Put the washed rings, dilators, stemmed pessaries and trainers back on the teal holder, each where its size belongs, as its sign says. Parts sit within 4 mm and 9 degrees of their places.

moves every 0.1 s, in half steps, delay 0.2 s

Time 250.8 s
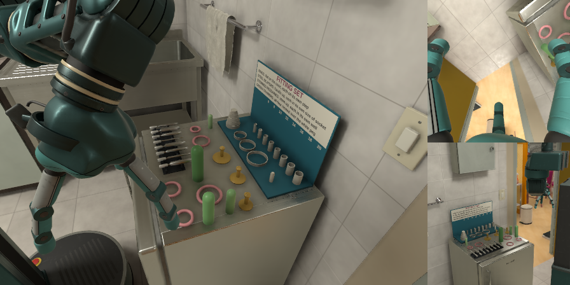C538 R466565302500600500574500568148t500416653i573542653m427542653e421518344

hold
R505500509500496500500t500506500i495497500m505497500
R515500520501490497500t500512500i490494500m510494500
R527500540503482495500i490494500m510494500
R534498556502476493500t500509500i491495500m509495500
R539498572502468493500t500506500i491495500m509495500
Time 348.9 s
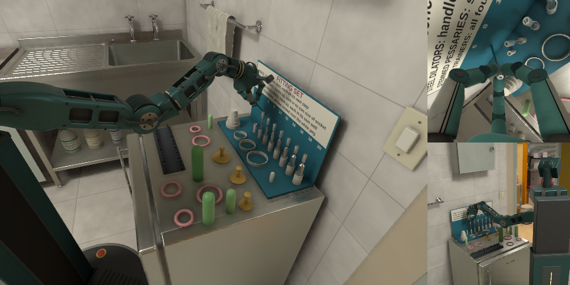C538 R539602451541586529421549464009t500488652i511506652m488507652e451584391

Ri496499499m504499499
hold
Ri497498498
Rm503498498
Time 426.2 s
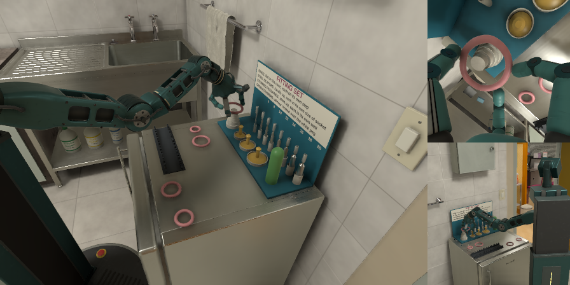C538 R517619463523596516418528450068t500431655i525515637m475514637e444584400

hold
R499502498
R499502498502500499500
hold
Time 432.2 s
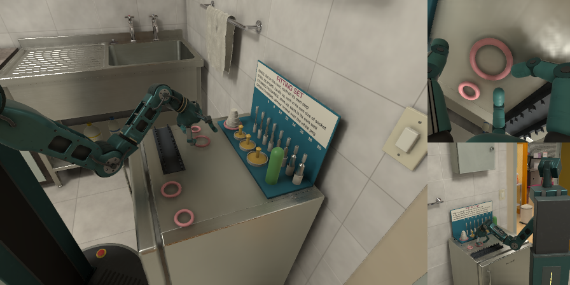C538 R484639439520598509411521460078t500415653i524514636m475514637e420618382

Rt500498499
R500508500
R500520500
R499530498
R499530498
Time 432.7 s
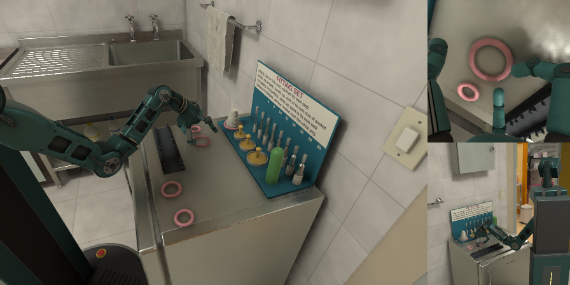C538 R484641439519598508411521460079t500413652i524514636m475514637e419618382

R499522498
R500510500500502500500
hold
hold
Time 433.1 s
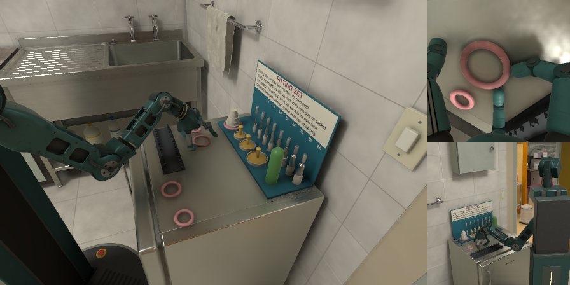C538 R484645439520598509410521461079t500413652i524514636m476514636e418619381

Rt500505500
Rt500517505
Rt500517505
Rt500517504
Rt500512502
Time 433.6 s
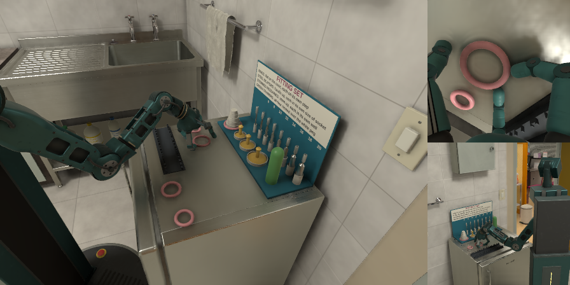C538 R484645439519598508410521461070t500427655i524514636m476514636e418619381

Rt500514502
Rt500516502
Rt500514501i499499499
Rt500511501
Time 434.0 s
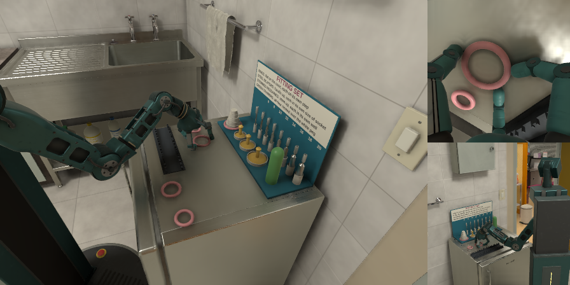C538 R484645440520598509410522461065t500435657i524514636m476514636e418619381

Rt500509501i498499499
Rt500508501m501500500
hold
R497502497i498500500
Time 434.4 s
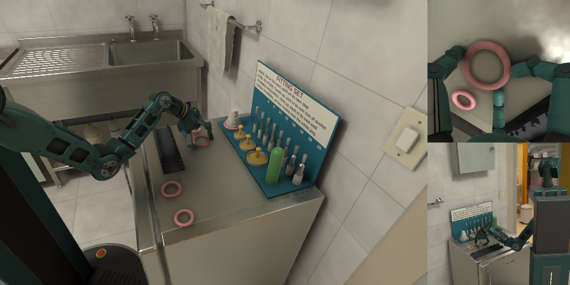C538 R484645440521597509411522461064t500436657i524514636m475514637e418619381

R497490499t500505501m500501500
R503476501i498500499m501501499
R516458510500500500500t500504500i497500498m501500499
R531444518501500497500i497500498m502500499
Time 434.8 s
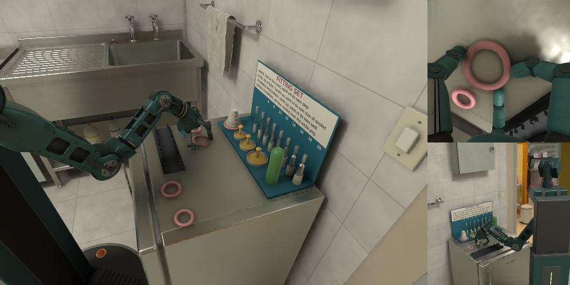C538 R484643439520598508410521461062t500438658i524514636m475514637e419618382

R549434529503502497500i497500499m502500500
R562430537505502494500
R571430545506502494500
R572438549506502494500
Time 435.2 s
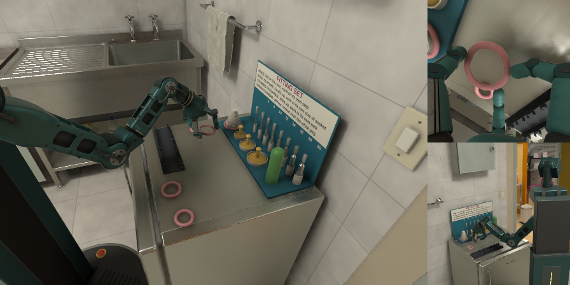C538 R493630445522597510411524462062t500439657i523513635m475514637e427610389

R575448558506502494500
R575460565506500492500
R566478563
R553496557503500497500
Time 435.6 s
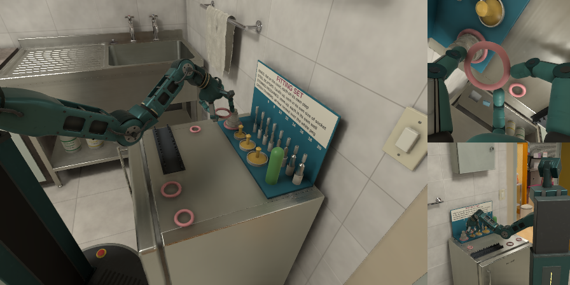C538 R509619457526596514411529464061t500439657i523513635m475514637e437594398

R534510542503500497500
R519516526
R508514512
hold
